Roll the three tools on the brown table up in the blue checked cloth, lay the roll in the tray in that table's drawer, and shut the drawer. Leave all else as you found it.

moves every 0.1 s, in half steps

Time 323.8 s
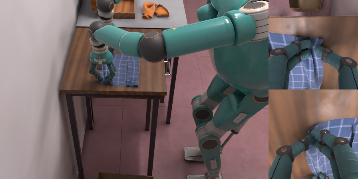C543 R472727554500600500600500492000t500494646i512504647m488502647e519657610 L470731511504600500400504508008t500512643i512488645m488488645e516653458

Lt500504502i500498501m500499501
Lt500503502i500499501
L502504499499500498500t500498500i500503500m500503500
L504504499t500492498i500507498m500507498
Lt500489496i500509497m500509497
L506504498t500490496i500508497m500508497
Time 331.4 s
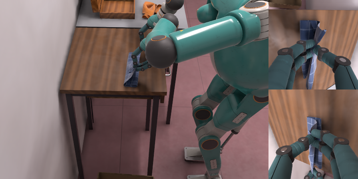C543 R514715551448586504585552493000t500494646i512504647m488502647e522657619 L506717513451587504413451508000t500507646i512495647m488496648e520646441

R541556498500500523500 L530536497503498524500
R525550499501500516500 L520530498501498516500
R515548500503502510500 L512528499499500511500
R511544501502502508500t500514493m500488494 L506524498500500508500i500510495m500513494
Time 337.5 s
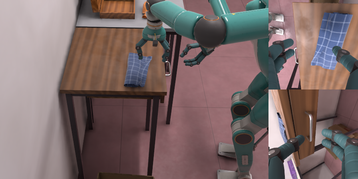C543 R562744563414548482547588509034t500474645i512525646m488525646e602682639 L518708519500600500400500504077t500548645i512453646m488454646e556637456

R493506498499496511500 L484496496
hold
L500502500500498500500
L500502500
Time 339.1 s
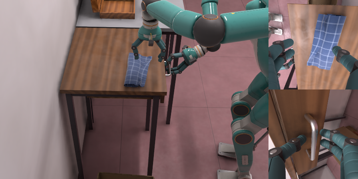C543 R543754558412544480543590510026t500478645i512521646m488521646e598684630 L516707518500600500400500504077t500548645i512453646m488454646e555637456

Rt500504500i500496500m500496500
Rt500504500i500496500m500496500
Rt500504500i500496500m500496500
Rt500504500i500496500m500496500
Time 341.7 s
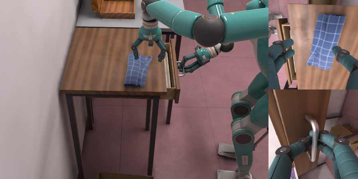C543 R561754558412544480543590510000t500497643i512501644m488503645e602688632 L516707519500600500400500504077t500548645i512453646m488454646e555637456

R607500496
R607500496
R607500496e537536498
R603500495e535534492
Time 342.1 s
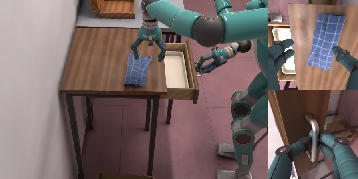C543 R581754558412544480543590510000t500497643i512501644m488503645e610695633 L516707519500600500400500504077t500548645i512453646m488454646e555637456

R584500494
R561500495t500520488
R536500496
hold
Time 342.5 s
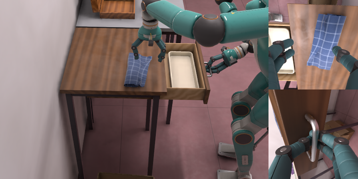C543 R590754557412544480542590510000t500497643i512501644m488503644e614699632 L516707519500600500400500504077t500548645i512453646m488454646e555636456

hold
hold
L478520509500502500500t500497500i500502500m500502500
L455542517499504498500t500490500i500507500m500508500
L447554520499506496500t500496500i500503500m500503500
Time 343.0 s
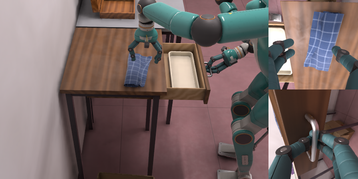C543 R590754557412544480542590510000t500497643i512501644m488503644e614699632 L511712520501600500400501505073t500545645i512455646m488455646e554640461

L449552519t500488500i500509500m500509500
L457550517500504500500t500503500i500499500m500499500
L466548512500504500500m500498500
L481548508
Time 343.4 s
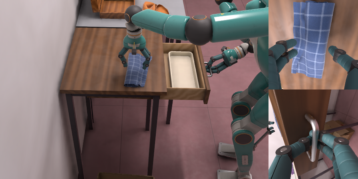C543 R590754557412544480542590510000t500497643i512501644m488503644e614699632 L502723524503600500400503508066t500542645i512458647m488459646e553648474

L494544502
L498534501
L500526500t500495500i500504500m500505500
L504514501i500505500
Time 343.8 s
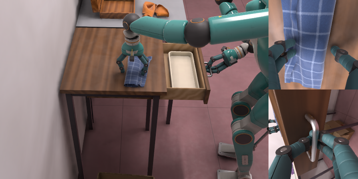C543 R590754557412544480542590510000t500497643i512501644m488503644e614699632 L500731525502600500400502509069t500544645i512457646m488457646e553652477

L508506500t500495500i500505500m500505500
L510506499t500495500i500505500m500505500
L510506497t500495500i500505500m500505500
L510506497t500495500i500505500m500505500
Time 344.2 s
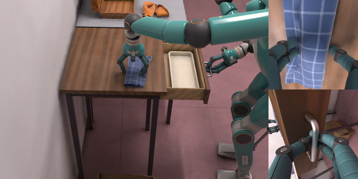C543 R590754557412544480542590510000t500497643i512501644m488503644e614699632 L501731525502600500400502509062t500541645i512463646m488463646e553652476

L510506497t500495500i500505500m500505500
L510506497t500495500i500505500m500505500
L510506497t500500501i500505500m500505500
L510506497i500505500
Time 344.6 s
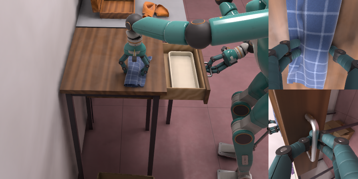C543 R590754557412544480542590510000t500497643i512501644m488503644e614699632 L503731525502600500400502509055t500540645i512467646m488468646e553652474

Rm500483491 L510506497i500505500m500504500
L510506497i500505500m500504500
L510506497t500500499i500505500m500504500
L510506497t500500499i500505500m500504500
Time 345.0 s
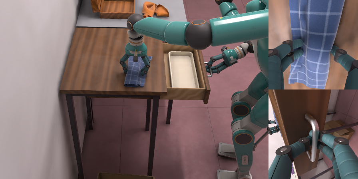C543 R590754557412544480542590510000t500497643i512501644m488502645e614699632 L504731524501600500400501509054t500543646i512472646m488472646e553651473

L512506497i500505500m500504500
L510506497i500504500m500504500
L510506497i500504501m500504501
L510506497i500504501m500503501
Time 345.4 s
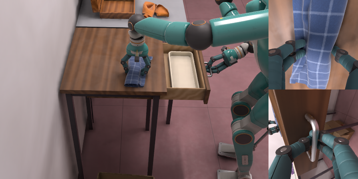C543 R590754557412544480542590510000t500497643i512501644m488502645e614699632 L505731524502600500400502509050t500544645i512478646m488477646e553651472

L510506497i500504501m500504501
L510506497i500504500m500504500
Rm500483490 L508506498i500504500m500504500
L506506498t500499500i500504500m500504500
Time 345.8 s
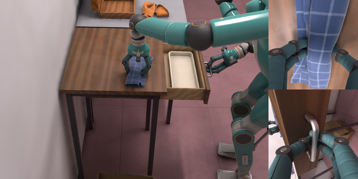C543 R590754557412544480542590510000t500497643i512501644m488502645e614699632 L507731524502600500400502509045t500545645i512483646m488482646e553651471

Li500504500
Lt500499500i500504500m500504500
Li500504500
Li500504500m500504500
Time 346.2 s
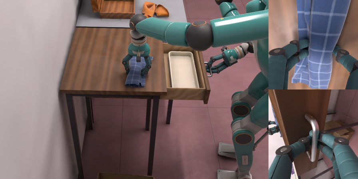C543 R590754557412544480542590510000t500497643i512501644m488502645e614699632 L507731524502600500400502509045t500546645i512485646m488484646e553651471

Lt500499500i500505500m500504500
Li500499500m500505500
Li500499500
Li500499500m500502500
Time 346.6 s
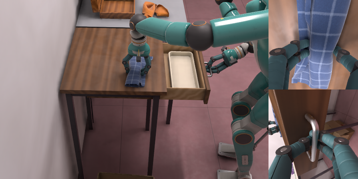C543 R590754557412544480542590510000t500497643i512501644m488502645e614699632 L507731524503600500400503509045t500548645i512485646m488485647e553651471

Lt500488500i500508497m500507497
Lt500476498i500516494m500515494
Lt500467494i500522490m500521490
Lt500471493i500519492m500519492
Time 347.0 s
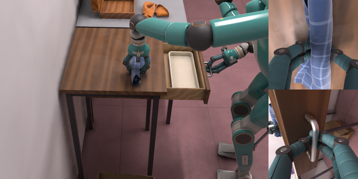C543 R590754557412544480542590510000t500497643i512501644m488502645e614699632 L507731524502600500400502509014t500529643i512498641m488498641e553651471

Lt500477493i500517494m500517494
Lt500481494i500516495m500514496
Lt500480494i500516494m500514495
Lt500478493i500517492m500515494
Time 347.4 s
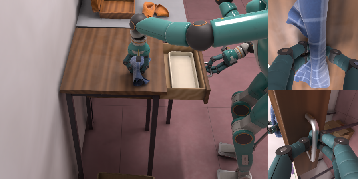C543 R590754557412544480542590510000t500497643i512501644m488502645e614699632 L507730524501600500400501508011t500528643i512500643m488501642e553651471

Li500517492
Lm500515493
Lt500477493i500517492
hold
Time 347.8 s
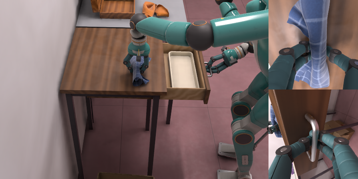C543 R590754557412544480542590510000t500497643i512501644m488502645e614699632 L507730524501600500400501508010t500529644i512501644m488502643e553651471

Li500517491
Lt500476492m500515492
hold
hold
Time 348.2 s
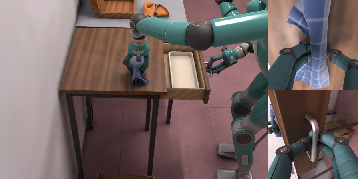C543 R590754557412544480542590510000t500497643i512501644m488502645e614699632 L507730524501600500400501508010t500529644i512502644m488502643e553651471

L504500499
L506486498
L515466500
L525448499t500476492i500517491m500517492
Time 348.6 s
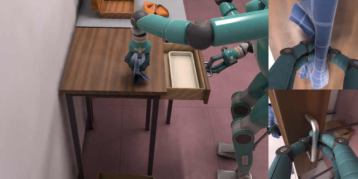C543 R590754557412544480543590510000t500497643i512501644m488502645e614700632 L508727524502600499400502509010t500528644i512502644m488502644e553649469

L533440499t500478493i500515492m500515493
Rt500521487m500482490 L533444499t500482495i500513494m500513494
L521464500t500479494i500515492m500515492
Lt500477492i500517490m500517490
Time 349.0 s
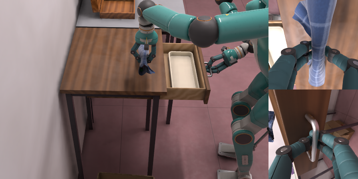C543 R590754557412544480542590510000t500497643i512501644m488502645e614699632 L514716524502600500400502509007t500526644i512502645m488502645e554642463

Lt500477491i500518489m500519489
hold
Rm500483490
Lt500477492
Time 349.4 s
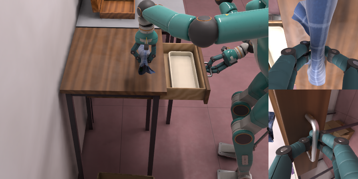C543 R590754557412544480542590510000t500497643i512501644m488502645e614699632 L514716524502600500400502509006t500525643i512502645m488501646e554642463

hold
hold
hold
hold
Rt500521486
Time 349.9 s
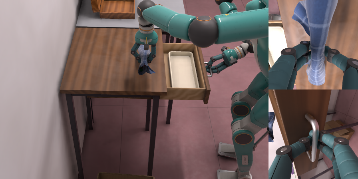C543 R590754557412544480542590510000t500497643i512501644m488502645e614699632 L514716524502600500400503509006t500525643i512502645m488501646e554642464

hold
hold
L537498520
L575498543501498502500e500488500
Rt500521487m500484491 L590498551501496502500
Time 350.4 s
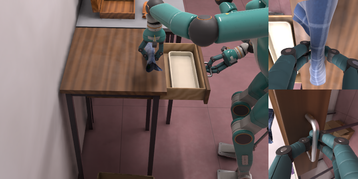C543 R590754557412544480542590510000t500497643i512501644m488502645e614699632 L524716529501600500400501508006t500525643i512502645m488501646e554641463

L590496551
L589500549499496498500
L587498549500496500500
L585500548
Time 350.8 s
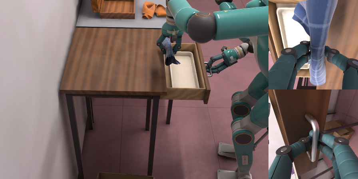C543 R590754557412544480542590510000t500497643i512501644m488502645e615699632 L543716540501600499400501505006t500525643i512502645m488501646e553641467

L582504547502498499500
L568518539502496499500
L550536527
L529554514
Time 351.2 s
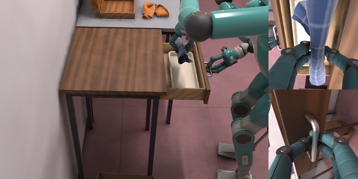C543 R590754557412544480542590510000t500497643i512501644m488502645e615699632 L556720547501600500400501503006t500525643i512502645m488501646e552644474

L516568506e501536516
L507576502
L506576500
L512566499
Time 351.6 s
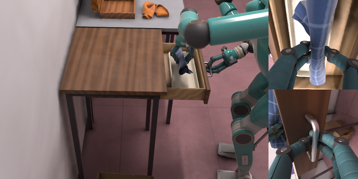C543 R590754557412544480542590510000t500497643i512501644m488502645e614700632 L558738548501600500400501503006t500525643i512502645m488501646e553653477

L518556499
L523548500
L525544501
L520536498
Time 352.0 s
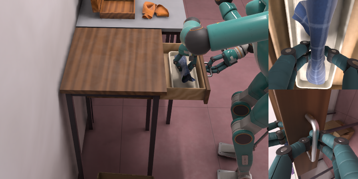C543 R590754557412544480542590510000t500497643i512501644m488502645e614700632 L563748547501600500400501503006t500525643i512502645m488501646e555661479

L512528499t500478492i500517490m500519489
L504518501t500484495i500506495m500507494
L498508501t500497500i500484501m500485500
L496504499t500507502i500469501m500472501
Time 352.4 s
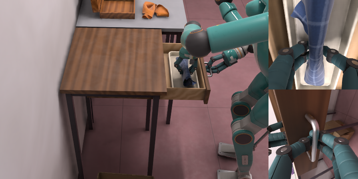C543 R590754557412544480542590510000t500497643i512501644m488502645e614700632 L563751547501600500400501503008t500523643i512498645m488497646e556664479

L496504499t500510503i500470501m500474501
L496504499t500511502i500475500m500475500
L496504499t500505501i500489500m500488500
L496506499
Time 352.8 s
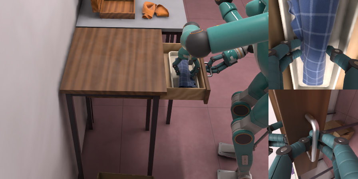C543 R590754557412544480542590510000t500497643i512501644m488502645e614700632 L562753547501600500400501503048t500533646i512468646m488469646e556664479

L496506501m500499500
L496504501i500501500
L496504499
L496504499
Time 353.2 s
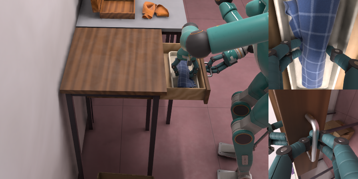C543 R590754557412544480542590510000t500497643i512501644m488502645e614700632 L561754547501600500400501503048t500533646i512468646m488468646e556665479

L496504501
L498504501
L500502500
hold
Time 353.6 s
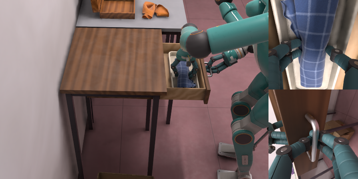C543 R590754557412544480542590510000t500497643i512501644m488502645e614700632 L561754547501600500400501503048t500533646i512468646m488468646e556665480

hold
hold
hold
L500482500t500503500i500496500m500496500
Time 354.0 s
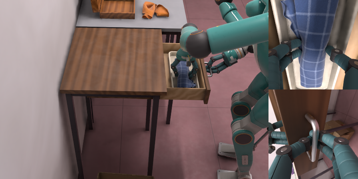C543 R590754557412544480542590510000t500497643i512501644m488502645e614700632 L561754547501600500400501503048t500533646i512468646m488468646e556665480

L499464498
L497446497e489462491
L496434493e488452487
L494414487
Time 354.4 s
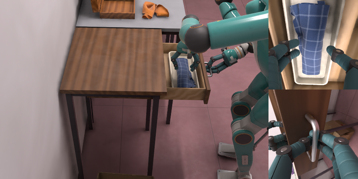C543 R590754557412544480542590510000t500497643i512501644m488502645e614700632 L560741546501600500400501503054t500536646i512465646m488465646e554658477

L493402477
L491404461
L490416445
L488428424
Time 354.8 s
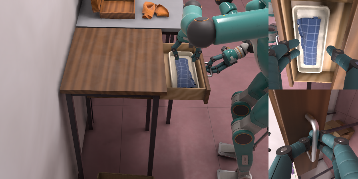C543 R590754557412544480542590510000t500497643i512501644m488502645e614700632 L558721537501600500400501503054t500536646i512465646m488465646e553645467

L486438408
L483442401e532444403
L485448405
L493468440
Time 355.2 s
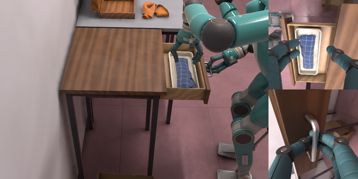C543 R590754557412544480542590510000t500497643i512501644m488502645e614700632 L554710517501600501400501503054t500536646i512465646m488465646e560634446

L498490480
hold
hold
R494498495
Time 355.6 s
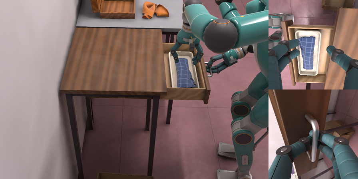C543 R590754557412544480543590510000t500498643i512501644m488502645e614700632 L554709516501600500400501503054t500536646i512465646m488465646e561633444

R476500497
R448500501i500485492
R423498502
R403498503e458462500 L498500501
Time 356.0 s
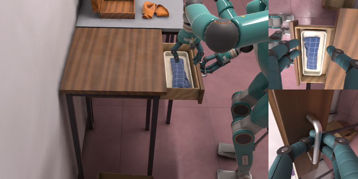C543 R580754557413544480543590510000t500499643i512501644m488502644e611696633 L555709516501600500400501503054t500536646i512465646m488465646e561633444

R399500503e458460498
R397500503e462462499
R399500505e466466497
R399500505e467468495
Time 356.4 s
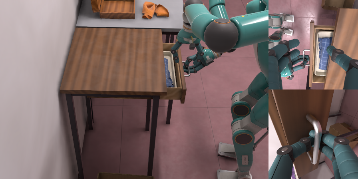C543 R560754557413544479543590510000t500499643i512501643m488502644e603689632 L554709516501600500400501503054t500536646i512465646m488465646e561633444

R400498506t500515491i500489495m500488494e469470493
R412498507t500508495i500494498m500494497e475474493
R429500506t500502498i500499500m500499499
R445500506t500496501i500504502m500503501
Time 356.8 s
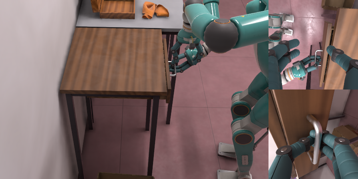C543 R545754558413544479543590510000t500497643i512502644m488503645e598684630 L554709516501600500400501503054t500536646i512465646m488465646e561633444

R456500505m500503501
R464500504
R468500505t500507496i500496499m500494497
R478500504t500516490i500488494m500486493
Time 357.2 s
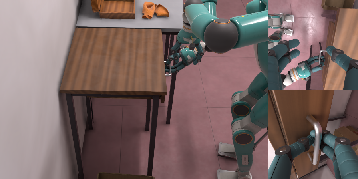C543 R540754558413544479543590510000t500497642i512503644m488503645e597683629 L554709516501600500400501503054t500536646i512465646m488465646e561633444

Rt500521487i500484492m500483491
hold
Rm500485492
Rt500517489
R485498505t500518489i500484493m500484492
